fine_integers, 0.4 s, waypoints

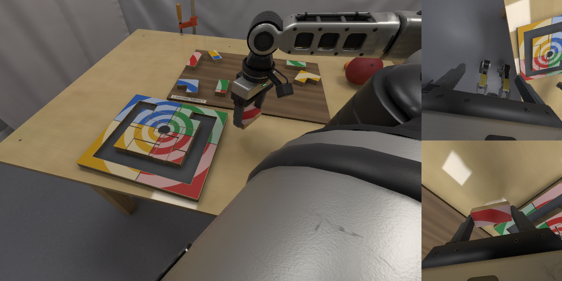R 280 -395 837, 0 -1 -100, 2 100 -1, 78. L 388 112 1068, 0 0 -100, 0 -100 0, 110. Base. Head -46 52. Camera 93 -54 1192, 43 -45 -78, -72 -70 0
27997,-39481,83678,-375,-31409,91,7785,38756,11159,106824,-31414,-20,-7,11000,0,0,0,-7985,8999

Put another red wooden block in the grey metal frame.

30439,-27810,82633,4809,-31065,82,6790,38784,11185,106822,-31423,-21,-3,11000,-7,5,-3,-7962,8995
